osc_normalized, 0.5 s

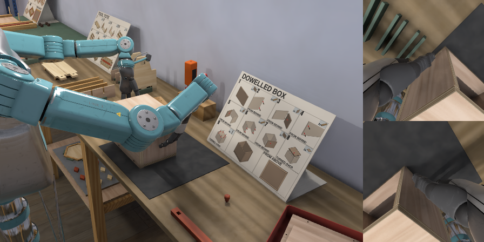R 516 -106 155, -20 92 -33, -23 -37 -90, 23, tips 69 88 87, 31 121 115, 6 130 121. L 521 95 155, -20 -92 -33, 23 -37 90, 23, tips 68 -88 87, 31 -121 115, 6 -130 121. Base. Camera -70 -1002 739, 52 70 -48, 81 -59 1

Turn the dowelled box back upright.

[-0.012, 0.120, 0.011, -0.010, 0.008, -0.041, 0.52, 0.000, 0.000, 0.000, 0.000, 0.000, 0.000, 0.000, 0.000, 0.000, 0.000, -0.145, 0.007, -0.001, 0.001, -0.036, 0.52, 0.000, 0.000, 0.000, 0.000, 0.000, 0.000, 0.000, 0.000, 0.000, 0.000, 0.000, 0.000]
